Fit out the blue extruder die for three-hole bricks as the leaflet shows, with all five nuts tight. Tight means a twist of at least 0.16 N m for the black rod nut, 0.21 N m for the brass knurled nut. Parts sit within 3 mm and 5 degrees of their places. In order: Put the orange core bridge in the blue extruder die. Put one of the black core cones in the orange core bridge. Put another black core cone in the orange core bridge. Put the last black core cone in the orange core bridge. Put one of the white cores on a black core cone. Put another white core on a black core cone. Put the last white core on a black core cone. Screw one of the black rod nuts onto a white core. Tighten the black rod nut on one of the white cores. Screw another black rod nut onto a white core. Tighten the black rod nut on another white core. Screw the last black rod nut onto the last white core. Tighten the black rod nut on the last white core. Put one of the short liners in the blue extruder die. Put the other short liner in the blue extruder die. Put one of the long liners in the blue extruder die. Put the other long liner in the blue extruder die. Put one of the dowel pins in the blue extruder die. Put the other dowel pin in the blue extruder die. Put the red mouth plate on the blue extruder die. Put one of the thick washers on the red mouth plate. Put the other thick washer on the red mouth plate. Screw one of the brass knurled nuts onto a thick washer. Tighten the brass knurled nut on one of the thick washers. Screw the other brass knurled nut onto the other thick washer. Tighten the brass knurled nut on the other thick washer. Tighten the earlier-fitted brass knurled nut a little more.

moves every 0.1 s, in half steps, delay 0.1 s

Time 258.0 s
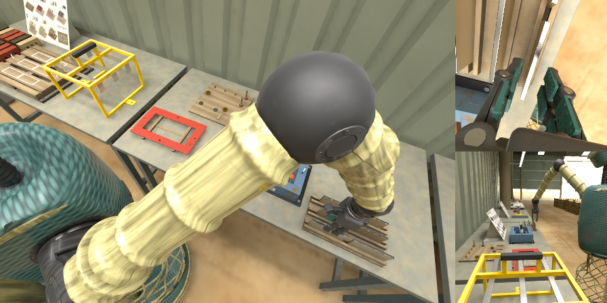C555 R607687302499600500456500410033e530540291

R502534500
R498522502
R498512502
hold
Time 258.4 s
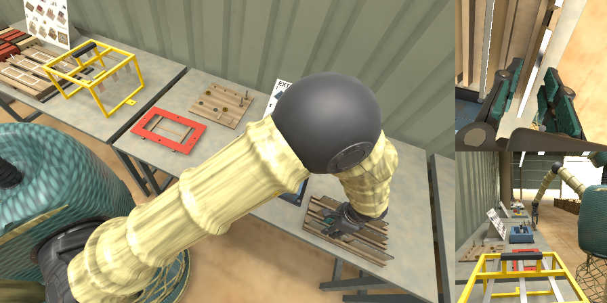C555 R608694302499600500456500410033e532543292

hold
R498498500500500500467
hold
hold
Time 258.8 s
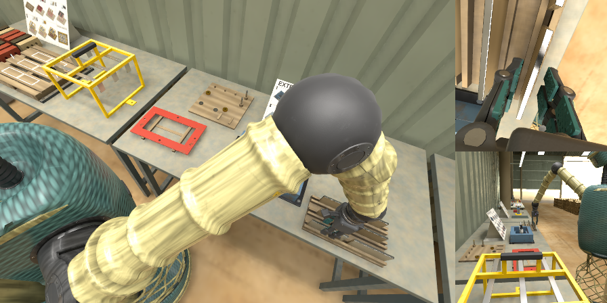C555 R608694302500600500456500410027e532543291

hold
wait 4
R500492500
R500484500
R500476502
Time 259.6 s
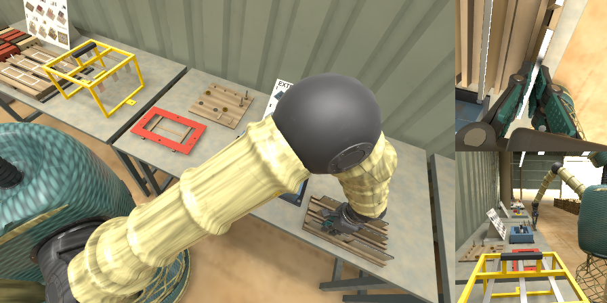C555 R608694302499600500456500410008e532543291

R500470502
R498462502
R498456500
R498438500
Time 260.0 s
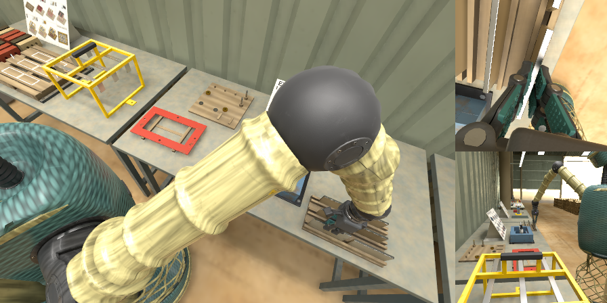C555 R608689302500600500456500410008e530540291

R500414502
R496396511500492498500
R491394525500482498500
R482418547498466498500
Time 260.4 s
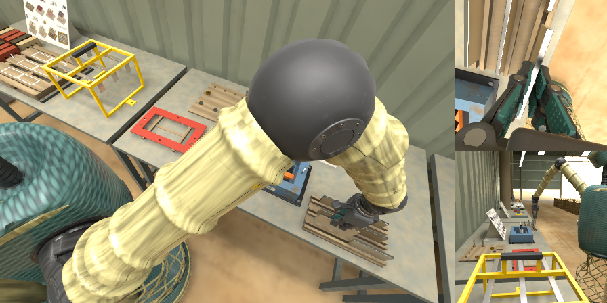C555 R608673303500600500458500409008e522532289

R478448567498450498500
R472472582498440498500
R470482586500438498500
R468488585500436498500
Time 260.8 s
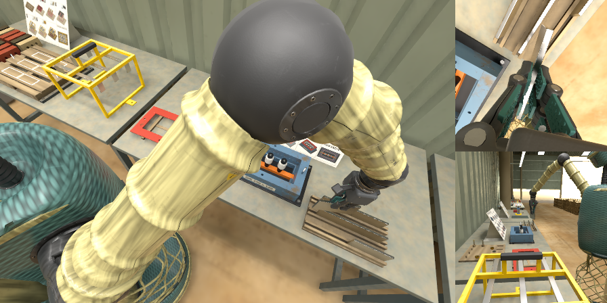C555 R603661318502600499496499400008e513525289

R470490586502434498500
R469492588502434498500
R469492588502436498500
R467492587502436498500
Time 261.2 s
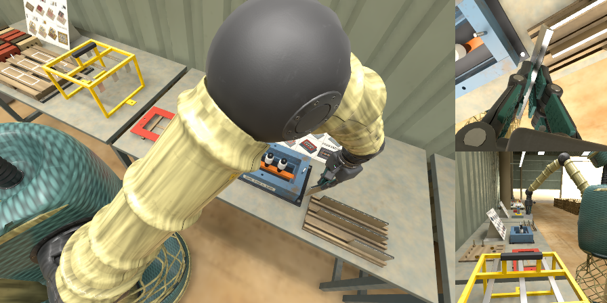C555 R597660334503600501538500408008e514525289

R468492585502436498500
R470496584504438499500
R473504580504440499500
R479526561502454498500
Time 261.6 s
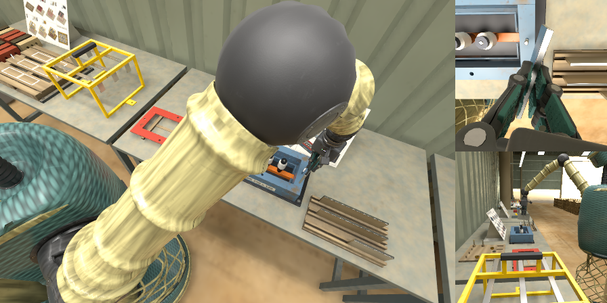C555 R591659353503600504577500436008e516527289

R486546538502472498500
R492556519502488500500
R497550503
R498534498
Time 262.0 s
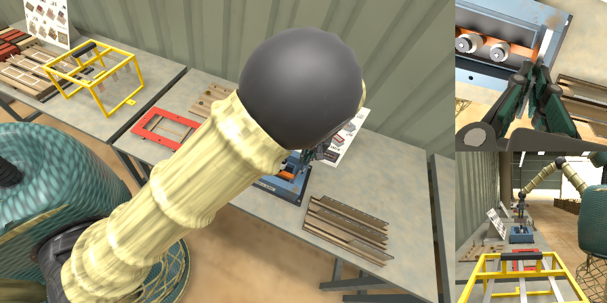C555 R587670362502600506590500456008e523535293

R498516498
hold
hold
hold
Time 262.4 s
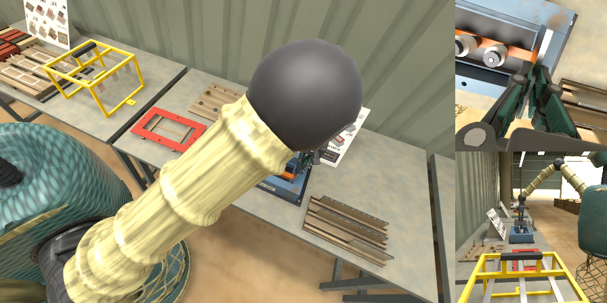C555 R587674362502600506590501456008e524536294

R498496500
hold
R496500499500500498500
R497504497
R498506498
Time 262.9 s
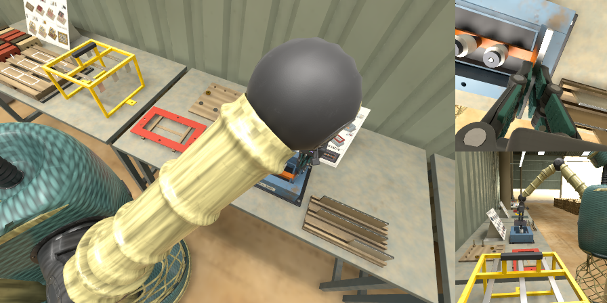C555 R587675362503600506590500456008e524536295

R500504500
R500504502
R498504500
R495502495
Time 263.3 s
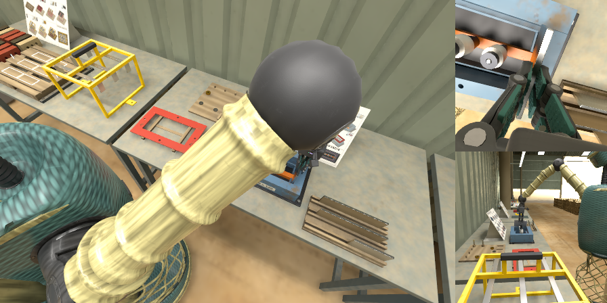C555 R587677362503600506590500456008e525537295

R493498492
R497498495498500502500
R498500500493500503500
R500502502491500504500
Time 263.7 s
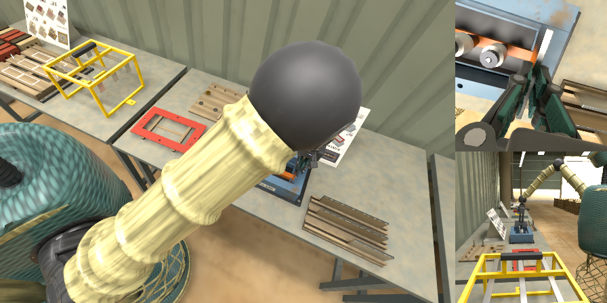C555 R587677361503600506590500456008e525537295

R499506504491500504500
R502512500493500503500
R504518499
R504526499
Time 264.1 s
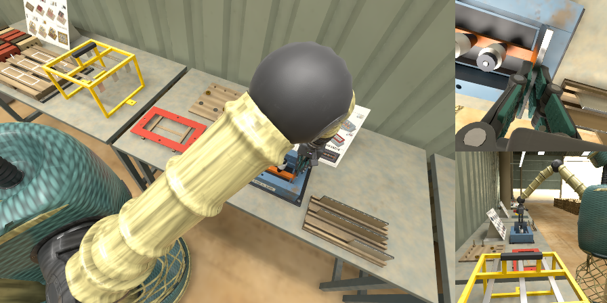C555 R588681362500600500590500456008e526540300

R502530498
R500530500
R500526500
R498520500500500500500
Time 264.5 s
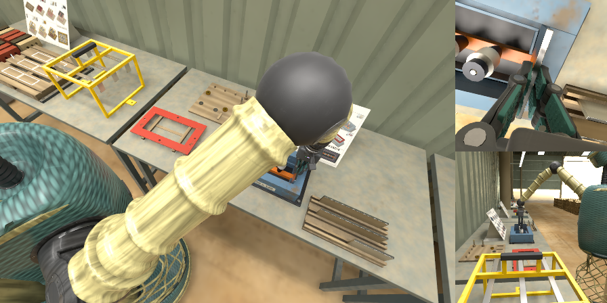C555 R588688362500600500590500456008e529544302

R500512500
hold
hold
R498504500500500500510
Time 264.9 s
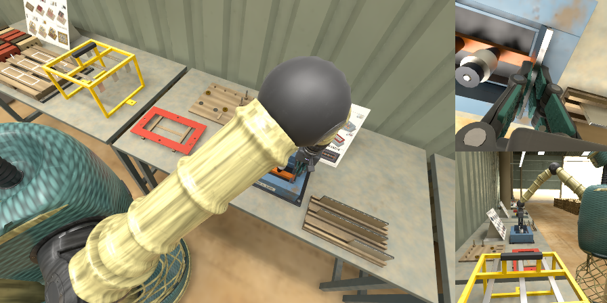C555 R588690362500600500590500456008e529545303

hold
R500502500
hold
R500490500e502496490
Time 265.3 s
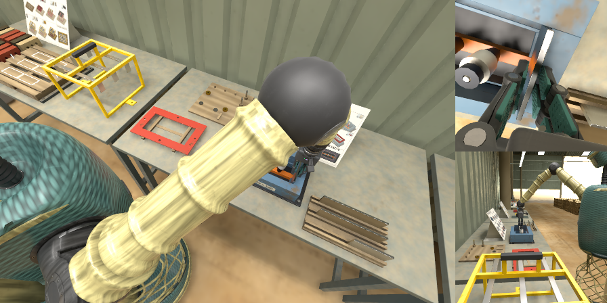C555 R588690362500600500590500456018e530545303

R498474500
R498448498
R500422498
R509414486500508500500
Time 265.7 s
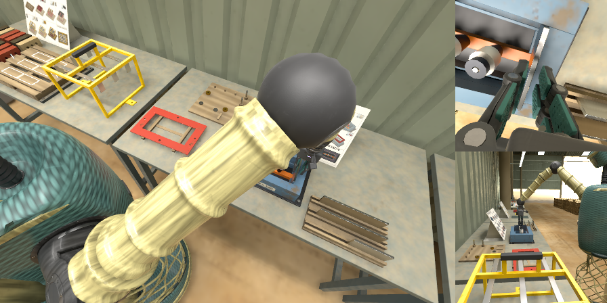C555 R588680362500600500590500456018e527540299

R522426464500522500500
R539456441500536500503
R553490423500546502500
R563510413500552502503
